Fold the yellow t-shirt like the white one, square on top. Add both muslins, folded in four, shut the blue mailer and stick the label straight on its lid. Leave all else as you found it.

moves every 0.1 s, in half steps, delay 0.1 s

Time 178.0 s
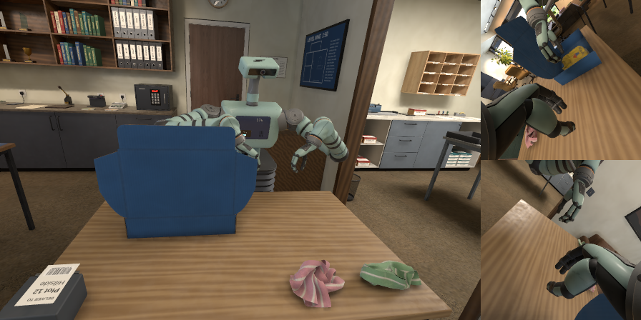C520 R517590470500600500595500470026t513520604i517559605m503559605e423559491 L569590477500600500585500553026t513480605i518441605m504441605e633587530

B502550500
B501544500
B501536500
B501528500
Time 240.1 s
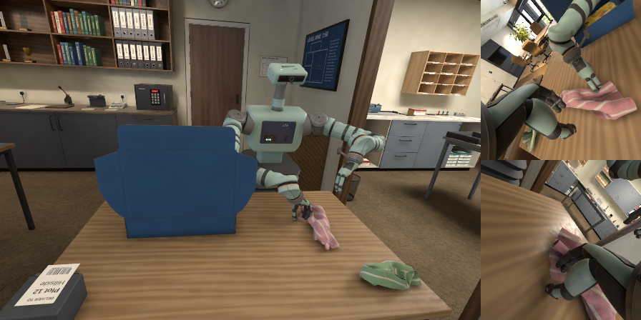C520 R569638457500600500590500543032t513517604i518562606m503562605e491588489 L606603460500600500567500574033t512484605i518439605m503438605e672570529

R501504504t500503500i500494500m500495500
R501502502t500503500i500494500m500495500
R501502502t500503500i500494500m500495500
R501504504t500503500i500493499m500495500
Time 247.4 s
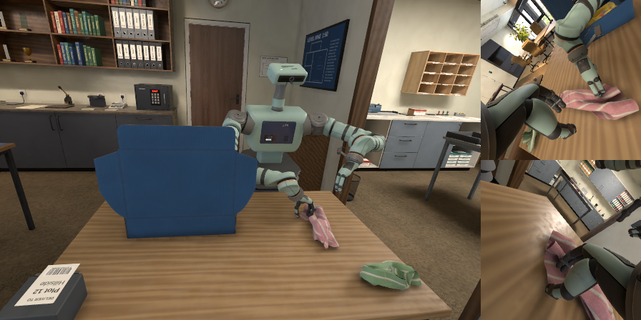C520 R574637461505600501596495526034t513516604i517562605m504563605e487591490 L606603460500600500567500574033t512484605i518439605m503438605e672570529

R499504503
hold
Rt500500501
hold
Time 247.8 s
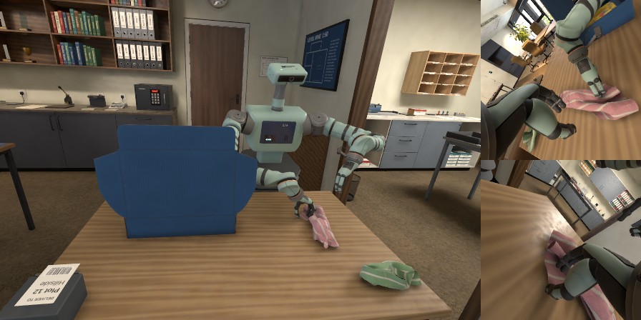C520 R574637461505600501596495526034t513516604i517562605m504563605e487591490 L606603460500600500567500574033t512484605i518439605m503438605e672570529

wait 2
R499504503500500500500
R499504503499502503500
R499504503499502503500
R499502503499500503500
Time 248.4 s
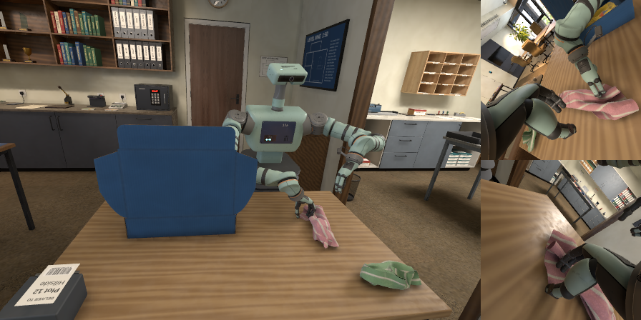C520 R574637461503600501597497525034t513516605i517562605m504563605e488591490 L606603460500600500567500574033t512484605i518439605m503438605e672570529

R499504503t500499500
hold
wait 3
Rt500505500i500495500m500495500
Rm500490500
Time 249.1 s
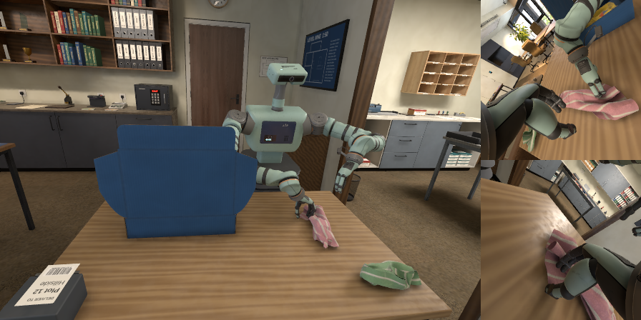C520 R574638461502600500597498525034t513516605i517562605m504563605e488591490 L606603460500600500567500574033t512484605i518439605m503438605e672570529

Ri500494500m500493500
Rt500506500i500494500m500495500
R499504503m500497500
Rt500506500
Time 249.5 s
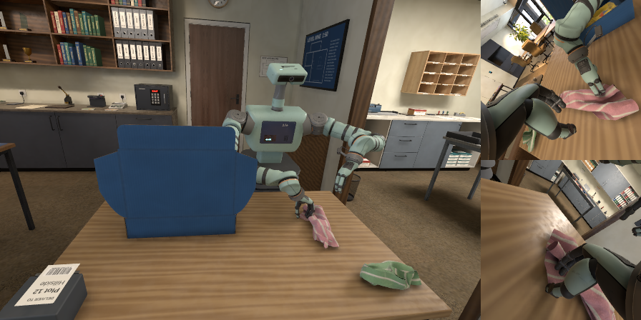C520 R574637461502600500597498525026t513517605i517556606m504555605e488590490 L606603460500600500567500574033t512484605i518439605m503438605e672570529

Rt500508499
Rt500505499i500498500
Rt500510498i500495499m500498500
Rt501516496i500491497m500496499
Rt502522493i500487495m500494497
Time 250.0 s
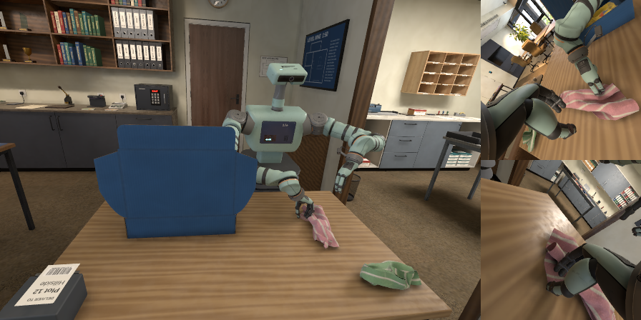C520 R573638461502600500597499525019t513521605i517551605m504552605e488590490 L606603460500600500567500574033t512484605i518439605m503438605e672570529

R499504503t502517495i500491497m500495498
R499504503t501507498i500496499
Rt500502500i500499500m500500501
Rt499500500
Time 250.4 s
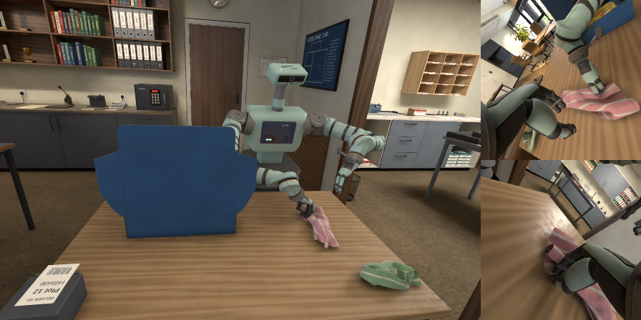C520 R574638461502600500597498525000t514533602i518544603m504546603e488591490 L606603460500600500567500574033t512484605i518439605m503438605e672570529

R499506503t499499501i500500501m500501501
Rt499497501i500501501
Rt499496501i500502501
Rt499496501i500502501m500501501
Ri500503501
Rt499496502
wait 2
Rt500501500i500499500m500500501
R497506503t501508497i500494498m500497499
R497504503t502516493i499489495m500495498
